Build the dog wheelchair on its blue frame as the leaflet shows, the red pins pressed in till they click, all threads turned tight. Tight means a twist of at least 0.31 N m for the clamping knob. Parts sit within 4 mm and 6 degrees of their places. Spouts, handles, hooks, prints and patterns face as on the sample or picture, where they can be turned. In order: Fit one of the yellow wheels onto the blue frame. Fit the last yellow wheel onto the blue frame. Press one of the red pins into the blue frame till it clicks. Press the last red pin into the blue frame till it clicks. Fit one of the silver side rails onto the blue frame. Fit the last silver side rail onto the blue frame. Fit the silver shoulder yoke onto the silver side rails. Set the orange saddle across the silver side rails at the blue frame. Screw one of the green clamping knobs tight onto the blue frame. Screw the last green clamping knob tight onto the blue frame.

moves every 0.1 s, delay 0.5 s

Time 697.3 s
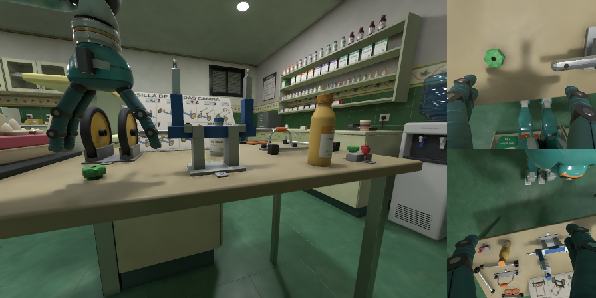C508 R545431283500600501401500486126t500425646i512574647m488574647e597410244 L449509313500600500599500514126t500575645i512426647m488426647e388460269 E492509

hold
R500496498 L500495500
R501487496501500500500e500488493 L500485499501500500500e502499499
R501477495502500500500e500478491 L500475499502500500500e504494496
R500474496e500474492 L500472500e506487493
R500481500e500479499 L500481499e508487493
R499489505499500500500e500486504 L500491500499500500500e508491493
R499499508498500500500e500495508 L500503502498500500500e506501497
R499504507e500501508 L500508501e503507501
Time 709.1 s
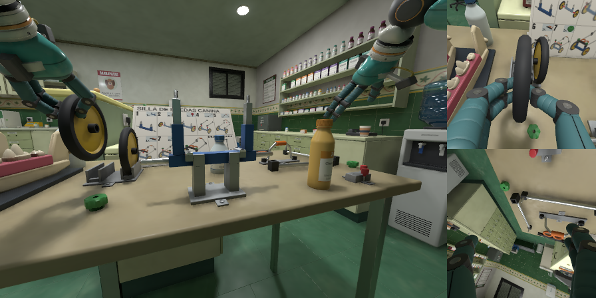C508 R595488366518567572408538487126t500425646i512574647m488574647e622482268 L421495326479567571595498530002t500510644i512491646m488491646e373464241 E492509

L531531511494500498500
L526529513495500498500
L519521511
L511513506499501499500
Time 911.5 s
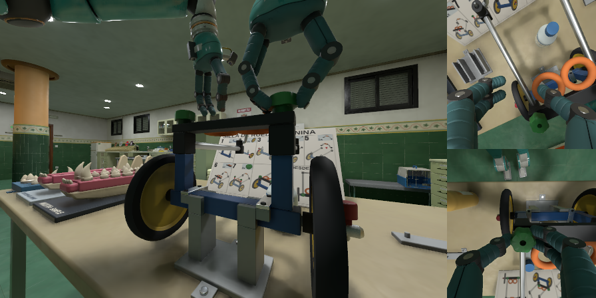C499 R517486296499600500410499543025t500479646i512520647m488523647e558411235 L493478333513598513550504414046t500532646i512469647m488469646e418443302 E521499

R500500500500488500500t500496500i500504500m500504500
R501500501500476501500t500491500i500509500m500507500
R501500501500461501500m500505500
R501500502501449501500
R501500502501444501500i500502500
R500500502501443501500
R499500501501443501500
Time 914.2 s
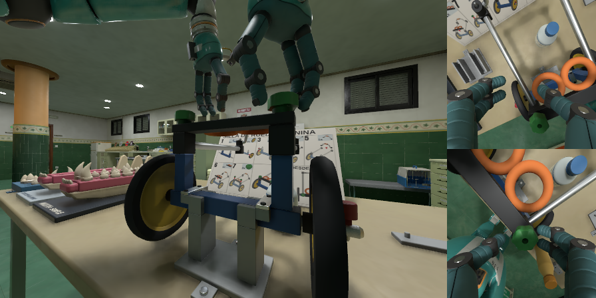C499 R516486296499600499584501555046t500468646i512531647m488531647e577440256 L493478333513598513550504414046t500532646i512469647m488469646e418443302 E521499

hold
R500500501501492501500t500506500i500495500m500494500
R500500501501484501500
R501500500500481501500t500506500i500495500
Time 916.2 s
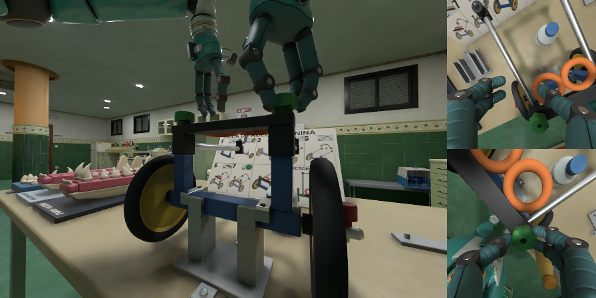C499 R516487296500600499593501536024t500481645i512523646m488521646e577439255 L493478333513598513550504414046t500532646i512469647m488469646e418444302 E521499

R501499500500533500500
R500499500500518500500
R500499500500507500500
hold
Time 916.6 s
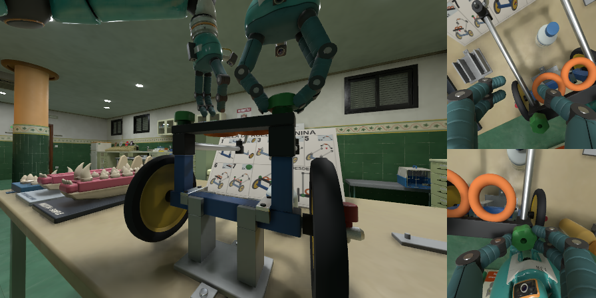C499 R516487297500600498590500457024t500481645i512523646m488521646e575434252 L493478333513598513550504414046t500532646i512469647m488469646e418443301 E521499

hold
hold
hold
hold
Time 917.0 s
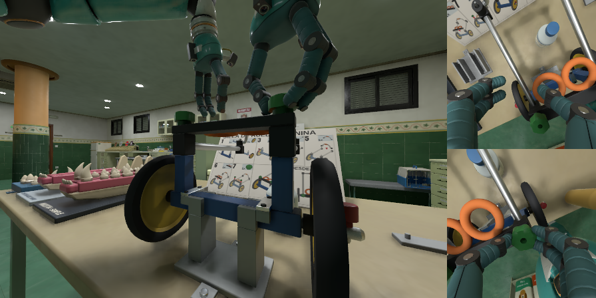C499 R516487297499600499560500420023t500481645i512522646m488520646e575431250 L493478333513598512550504414046t500532646i512469647m488469646e418444301 E521499

R500498499
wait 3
R501498500500508500500
R501498500500514500500
R500498500500516500500
R500498500500515500500
R501499500499510500500
hold
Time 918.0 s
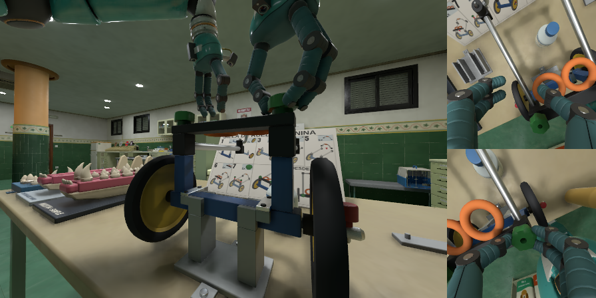C499 R516487297499600499560500420023t500481645i512522646m488520646e575431250 L493478333513598512550504414046t500532646i512469647m488469646e418444301 E521499

R500498499
R500498499
hold
R501499499500503500500e497495498
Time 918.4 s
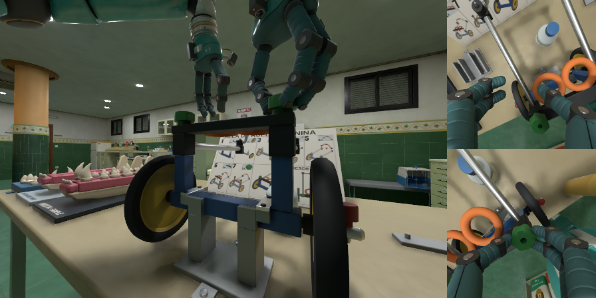C499 R516487297499600499544500410023t500481645i512522646m488520646e574430250 L493478333513598513550504414046t500532646i512469647m488469646e418444301 E521499

R501499499500508500500e497494497
R501498500500513500500
R501498500500516500500
R501498500500516499500
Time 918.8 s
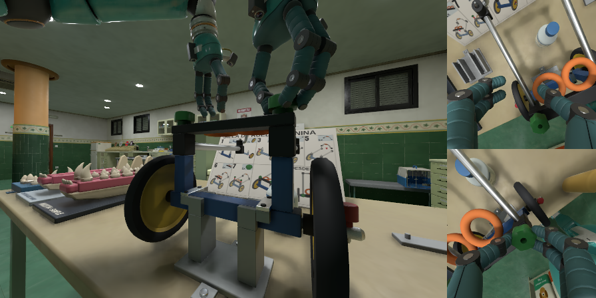C499 R516487297499600498542499409023t500481645i512522646m488520646e574430250 L493478333513598512550504414046t500532646i512469647m488469646e418444301 E521499

R500498499500511499500
hold
hold
hold
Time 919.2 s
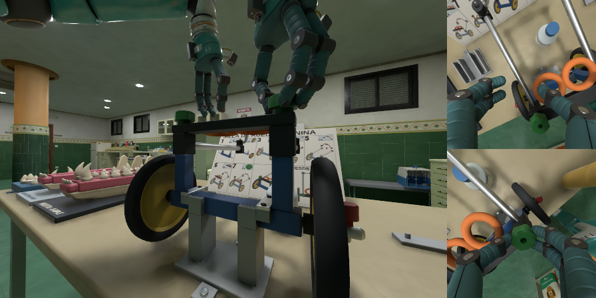C499 R516487297499600498532499405023t500481645i512522646m488520646e574428249 L493478333513598513550504414046t500532646i512469647m488469646e418443301 E521499

Rt500516494i500486496m500488496
Rt500501500i500499500m500499500
Rt500498500i500501500m500501500
Rt500498500i500503500m500503500
Rt500498499i500504500m500505500
R501500500t500492499i500508499m500509500
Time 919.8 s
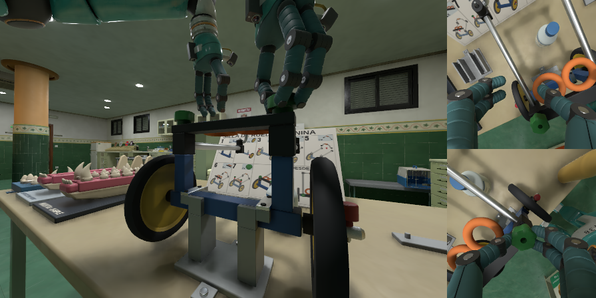C499 R516487297499600499523499403023t500481645i512522646m488520646e573427248 L493478333513598512550504414046t500532646i512469647m488469646e418443301 E521499

Rt500490500i500506500
Rm500506500
Rt500496500
Rt500499500
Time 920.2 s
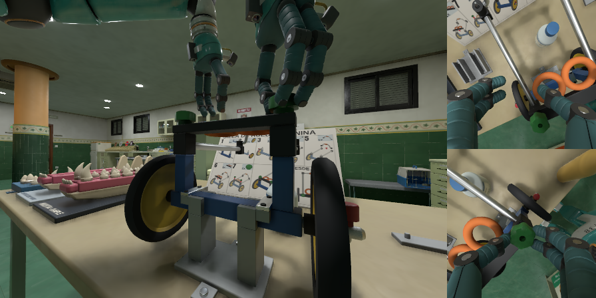C499 R516486297499600499521499402029t500477646i512524647m488521646e573427248 L493478333513598513550504414046t500532646i512469647m488469646e418444302 E521499

hold
hold
hold
hold
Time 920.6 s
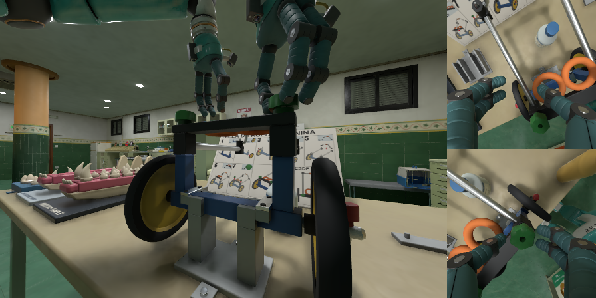C499 R517486297499600499520499402045t500468645i512531647m488530646e573427248 L493478333513598512550504414046t500532646i512469647m488469646e418444302 E521499

R499498500
R499494500
R500488500
R500480500
R505475498502500501500
R514473494505500501500
R525474490508500501500
R533476486511500501500
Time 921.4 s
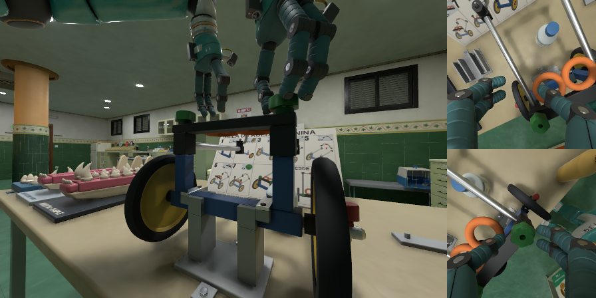C499 R516485297499600499520499402046t500467645i512531647m488530646e573427248 L493478333513598512550504414046t500532646i512469647m488469646e418444302 E521499

R532482486510500501500
R523488490507500500500
R512493496504500500500
R504497499
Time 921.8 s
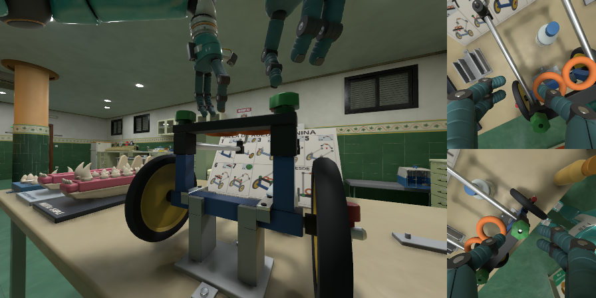C499 R521474296498600504520504402046t500467645i512531647m488530646e575424244 L493478333513598512550504414046t500532646i512469647m488469646e419443302 E521499

hold
hold
hold
hold
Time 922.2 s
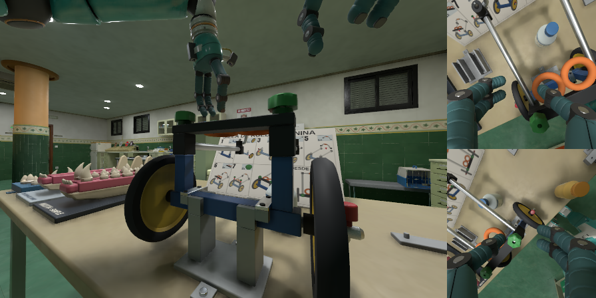C499 R532467291497599517520517404046t500467645i512531647m488530646e587421232 L493478333513598513550504414046t500532646i512469647m488469646e418444302 E521499

hold
R500501500
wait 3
L494498499
L486496498
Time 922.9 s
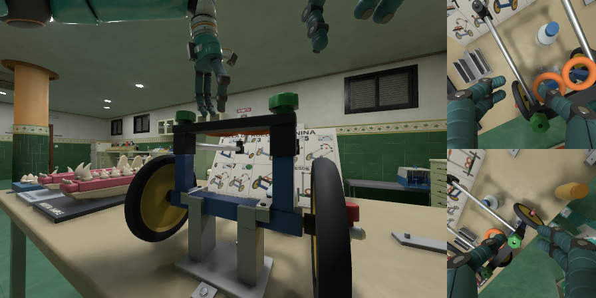C499 R532467291497598517520517404046t500467645i512531647m488530646e589421231 L493478333513598513550504414046t500532646i512469647m488469646e418444302 E521499

L474493496
L462490494
L452487493
L447486492
L446485491500500501500
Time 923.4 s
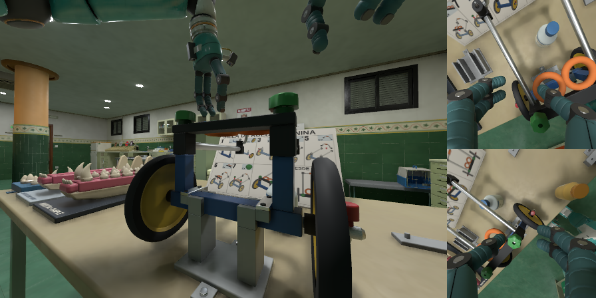C499 R533467291497598517520517404046t500467645i512531647m488530646e589421231 L492478333513598513550504414046t500532646i512469647m488469646e418443301 E521499

L448486492
L454487493
L461490494
L473492496
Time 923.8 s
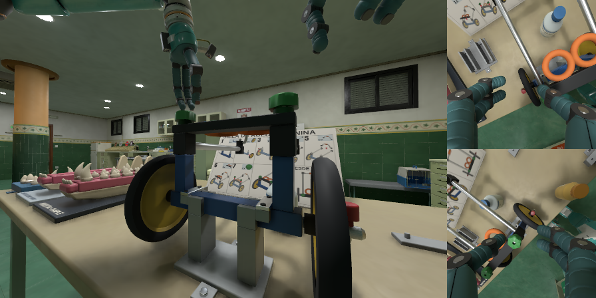C499 R533467291497598517520517404046t500467645i512531647m488530646e589421231 L477474331513598513551505414046t500532646i512469647m488469646e405444297 E521499

L484495498
L494498499
hold
L500500500
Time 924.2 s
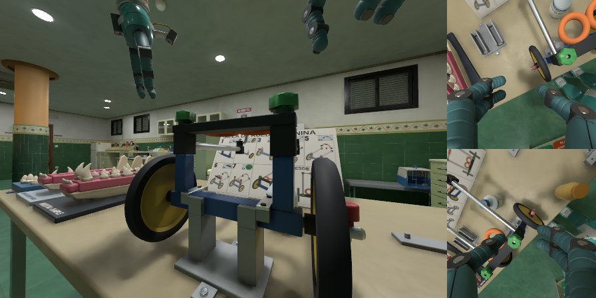C499 R533467291497598517520517404046t500467645i512531647m488530646e589421231 L458468328513598513550505414046t500532646i512469647m488469646e390445287 E521499

hold
hold
hold
hold
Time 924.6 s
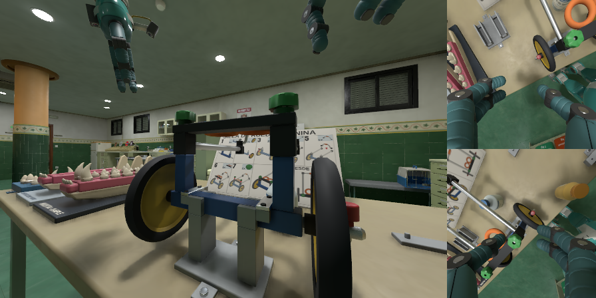C499 R533467291497598517520517404046t500467645i512531647m488530646e589421231 L447465326513598513550505414046t500532646i512469647m488469646e385446284 E521499

hold
hold
hold
hold
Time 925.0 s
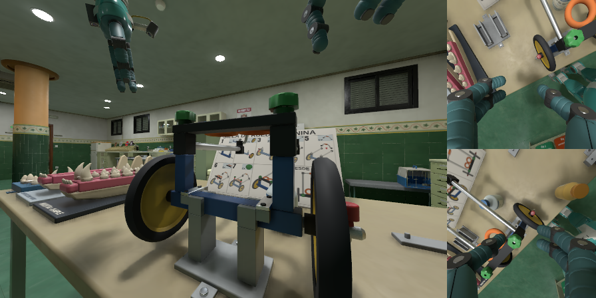C499 R533467291497598517520517404046t500467645i512531647m488530646e589421231 L447465326512598513550505414046t500532646i512469647m488469646e386446284 E521499

hold
hold
hold
hold
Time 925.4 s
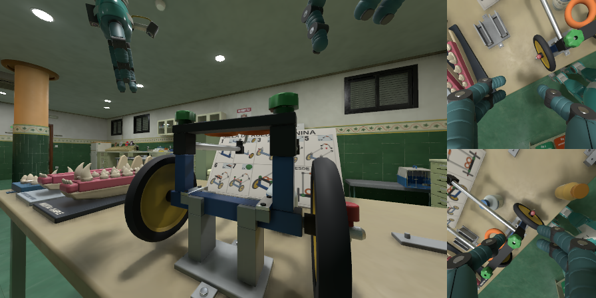C499 R533467291497598517520517404046t500467645i512531647m488530646e589421231 L447465326512598513550505414046t500532646i512469647m488469646e386446284 E521499

done
